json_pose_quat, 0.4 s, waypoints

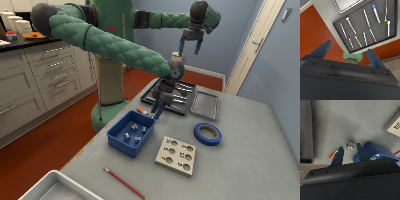R 894 -68 41, 4 -31 -95, 96 -24 12, 40. L 691 244 236, 0 0 -100, 0 -100 0, 110. Camera 1315 -370 463, -70 44 -56, 47 88 10
{"right": {"position": [0.894, -0.068, 0.041], "rotation": [0.134, 0.783, 0.602, -0.079], "gripper": 0.040}, "left": {"position": [0.691, 0.244, 0.236], "rotation": [0.000, -1.000, 0.000, 0.001], "gripper": 0.110}}

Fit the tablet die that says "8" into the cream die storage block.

{"right": {"position": [0.886, -0.061, 0.038], "rotation": [0.208, 0.603, 0.761, -0.123]}, "left": {"position": [0.690, 0.244, 0.237], "rotation": [0.001, -1.000, 0.000, 0.001]}}
